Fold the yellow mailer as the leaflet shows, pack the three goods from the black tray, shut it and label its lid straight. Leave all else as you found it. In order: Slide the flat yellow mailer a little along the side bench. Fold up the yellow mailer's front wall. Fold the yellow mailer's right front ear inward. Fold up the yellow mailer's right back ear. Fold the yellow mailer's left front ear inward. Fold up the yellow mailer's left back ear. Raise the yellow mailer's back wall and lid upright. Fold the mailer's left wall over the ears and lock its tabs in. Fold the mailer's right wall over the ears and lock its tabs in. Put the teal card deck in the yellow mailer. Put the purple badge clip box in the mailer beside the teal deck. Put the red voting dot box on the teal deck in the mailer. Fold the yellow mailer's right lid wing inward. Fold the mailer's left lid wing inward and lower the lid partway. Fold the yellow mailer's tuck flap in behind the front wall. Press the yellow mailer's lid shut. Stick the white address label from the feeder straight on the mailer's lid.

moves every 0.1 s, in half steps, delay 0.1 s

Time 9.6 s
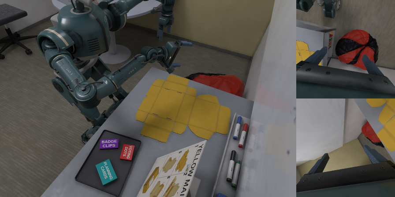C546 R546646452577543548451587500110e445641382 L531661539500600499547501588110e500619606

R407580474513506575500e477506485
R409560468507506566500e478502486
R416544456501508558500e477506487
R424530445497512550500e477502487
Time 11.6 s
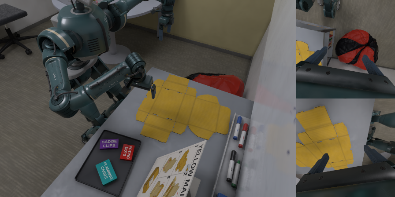C546 R499667410509597524407500536107e428641372 L531662537500600499550501586108e501618605

R543542414500500500460 L504512442494534498460
R538538424500500500462 L503512444494534498461
R522522454 L504510445494534498500
R508508486 L504510445492534497500
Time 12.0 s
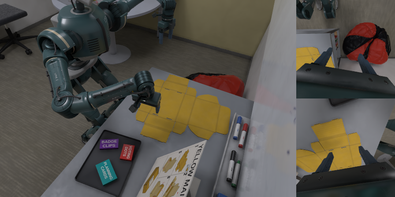C546 R506675395509597525407499536071e430643373 L532664525501600495571503570072e506612598

L503512444491534498500
L503512444493534500500
L504510445494534498500
L503510444492534497500
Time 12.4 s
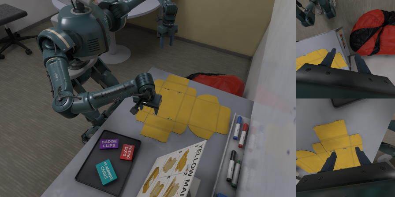C546 R507675395509597524407500536060e430643373 L533666512500599489587505549060e512608590

L503512444492534497500
L504512445492534497500
L504510445492532497500
L503510447494532498500
